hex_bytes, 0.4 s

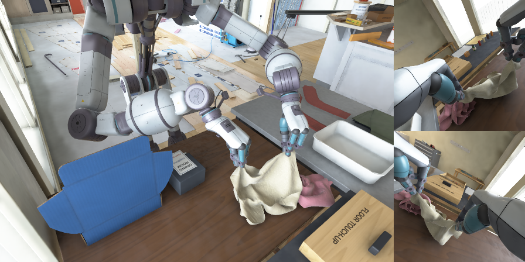R 154 558 552, 23 97 -10, 57 -22 -79, 0, tips 19 49 154, 25 65 155, 9 55 84. L 337 561 620, 0 98 -21, -25 20 95, 0, tips 22 -48 154, 25 -66 156, 9 -56 78. Base. Camera 736, 2 61 79, 100 -3 0

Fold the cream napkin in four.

8568166B87897D97B5FFF8008008008008008008008008007AF91E6468BA7C967EFFF800800800800800800800800800800800800
